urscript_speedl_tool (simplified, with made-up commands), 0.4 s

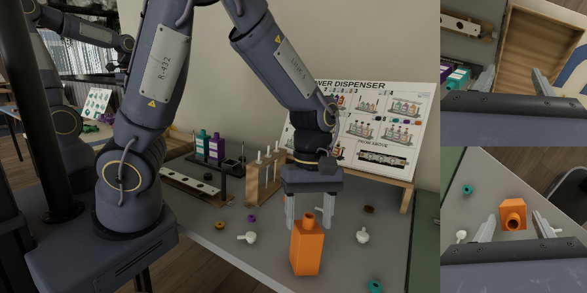R 178 322 410, 0 98 -18, -100 0 -2, 66. L -364 163 988, 0 100 0, -88 0 48, 66. Base. Camera 444, -1 35 94, 100 2 0

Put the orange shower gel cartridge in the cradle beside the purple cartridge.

right: speedl(in_tool([-0.014, 0.000, 0.080, -0.01, 0.00, -0.02]), a=5)
right: rq_move(102)
left: speedl(in_tool([0.000, -0.001, 0.000, 0.00, 0.00, 0.00]), a=5)
left: rq_move(102)
set_base([0.000, 0.000, 0.000])
